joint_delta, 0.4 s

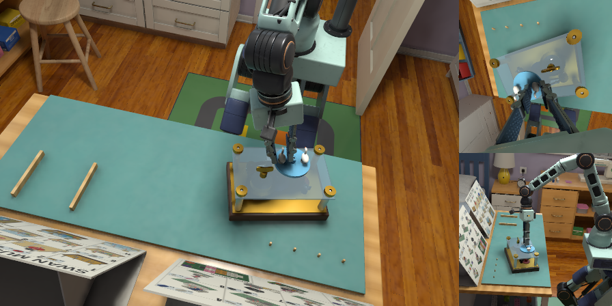R joints 7 21 2 110 17 55 -30, 456 30 142, -7 26 -96, 24 -93 -27, 23. Torso joints 280. Base. Camera 980 -31 772, -61 -7 -79, -22 97 9

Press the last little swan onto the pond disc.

R498450492484475561523540 B500500500
